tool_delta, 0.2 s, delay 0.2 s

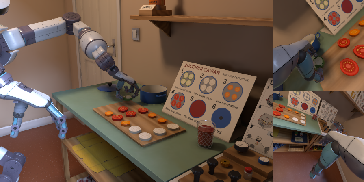R -301 357 686, 0 100 0, 100 0 9, 119, tips 21 -14 152, 30 130 154, 6 130 155. L -53 497 1370, 2 100 0, -95 2 -32, 33, tips 23 -22 140, 23 -95 141, 9 -54 84. Base. Camera 543, 0 32 95, 100 0 0

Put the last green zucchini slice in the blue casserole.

R500500500 L491465449507491519497t499499500i500502500m500500500 B500500500
